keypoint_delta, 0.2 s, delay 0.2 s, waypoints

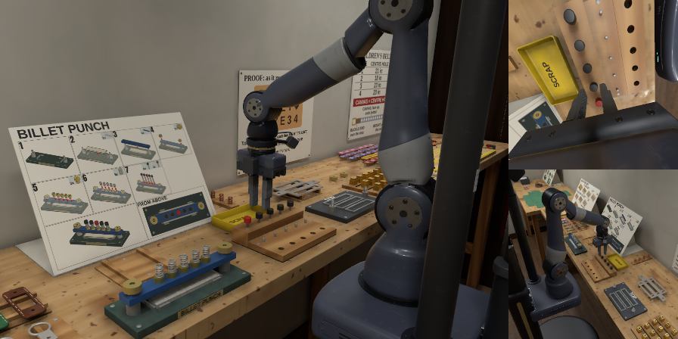R 22 328 939, 0 100 0, 74 0 -67, 27. Base. Camera 413, 1 26 97, 100 -3 0

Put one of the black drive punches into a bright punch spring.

R500510501500500498500500498 B500500500
